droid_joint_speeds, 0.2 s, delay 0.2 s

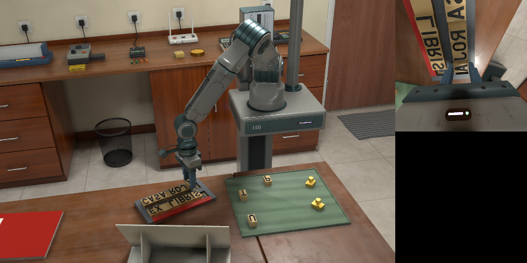R joints 21 51 -35 107 47 38 -17, 398 -360 45, 0 0 -100, -92 -38 0, 35. Torso joints 525. Base. Camera 1616 -417 928, -87 7 -49, 11 99 -5

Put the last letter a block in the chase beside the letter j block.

[0.03, 0.05, 0.03, -0.05, 0.02, -0.01, 0.00, 0.76, 0.000, 0.000, 0.000, 0.00]
